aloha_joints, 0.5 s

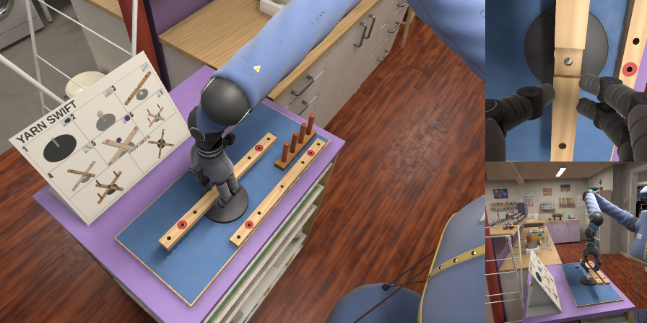R joints 123 2 -118 96 -60 30 10, 723 157 114, 0 1 -100, -99 11 0, 23, tips 0 -23 176, 15 23 178, -15 23 178. Torso joints 590. Camera 408 523 908, 31 -50 -81, -85 -53 0
[2.145, 0.038, -2.062, 1.670, -1.046, 0.520, 0.173, 0.15, 0.000, -0.023, 0.176, 0.015, 0.023, 0.178, -0.015, 0.023, 0.178, 0.590]

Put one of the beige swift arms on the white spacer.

[2.146, 0.024, -2.075, 1.658, -1.043, 0.531, 0.169, 0.06, 0.000, 0.005, 0.162, 0.015, -0.002, 0.168, -0.015, -0.001, 0.168, 0.591]
